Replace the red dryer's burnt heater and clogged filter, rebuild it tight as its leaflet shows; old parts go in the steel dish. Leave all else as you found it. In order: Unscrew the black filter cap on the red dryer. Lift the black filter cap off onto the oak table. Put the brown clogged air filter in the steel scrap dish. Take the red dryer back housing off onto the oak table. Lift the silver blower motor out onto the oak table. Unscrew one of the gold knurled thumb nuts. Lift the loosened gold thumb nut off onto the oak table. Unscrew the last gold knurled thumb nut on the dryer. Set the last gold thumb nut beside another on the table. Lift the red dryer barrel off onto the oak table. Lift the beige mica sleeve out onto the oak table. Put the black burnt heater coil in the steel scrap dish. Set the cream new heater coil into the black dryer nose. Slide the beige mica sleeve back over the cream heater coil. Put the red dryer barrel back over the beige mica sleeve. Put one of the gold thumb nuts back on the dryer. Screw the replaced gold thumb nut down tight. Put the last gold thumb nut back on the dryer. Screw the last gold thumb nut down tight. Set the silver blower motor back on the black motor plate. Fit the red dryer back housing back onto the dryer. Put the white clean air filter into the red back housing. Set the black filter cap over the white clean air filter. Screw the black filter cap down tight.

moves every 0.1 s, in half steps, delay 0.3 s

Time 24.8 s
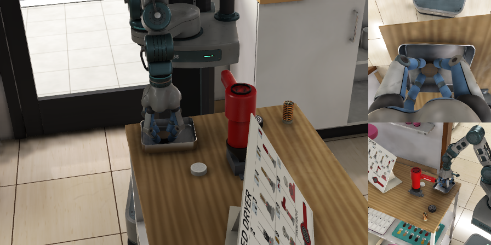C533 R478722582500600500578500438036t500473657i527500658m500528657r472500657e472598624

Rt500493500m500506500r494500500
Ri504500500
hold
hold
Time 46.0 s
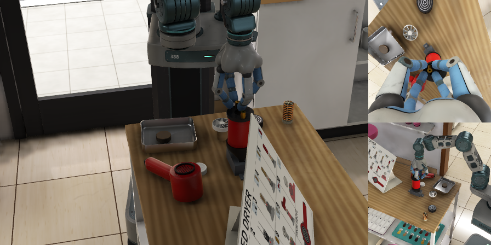C533 R527682557500600500524500403023t500479657i521500657m500521657r479500658e501597622

R500500500500612500500
R499500501500612500500
R500500500500612500500
R500500500500612500500
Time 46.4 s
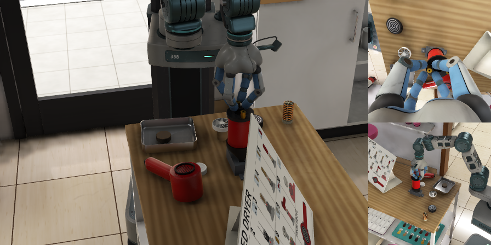C533 R527682557500600500436500423023t500479657i521500657m500521657r479500658e505596622

R500500500500612500500
R500500500500612500500t500505500i496500500m500496500r506500500
R500498500500612500500
R500500500500606500500t500505500i496500500m500496500r506500500
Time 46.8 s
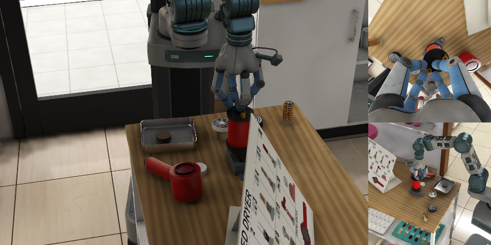C533 R527682557500600500401500485023t500479657i521500657m500521657r479500658e507596623

R500500500500568500500t500505500i496500500m500495500r506500500
Rt500505500i496500500r501500499
Rt500500499i496500500m500495500
Rt500499499i495500500m500501500
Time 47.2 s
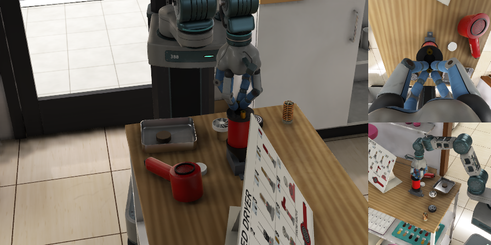C533 R527682557501600500421500561012t500485658i516500657m500516657r485500658e510596624

R499500501500492500500t500506497i495500497m500493496r509500496
R500500500500454500500t500515494i485500491m500483490r520500490
R500500500500412500500t500517492i481500488m500479488r524500487
R499498501500392500500i480500487m500478487r523500486e482500495
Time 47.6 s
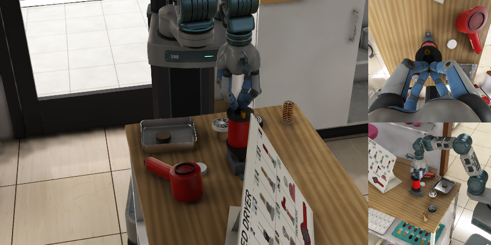C533 R527682557500600500421500561011t500485657i513500658m500515658r484500658e510596624

R497498500500388500500t500517490i477500485m500476485r525500484
R497498500500386500500t500519489i475500483m500474483r528500482
R497498500500388500500t500520488i474500482m500473482r529500481
R497498500500388500500
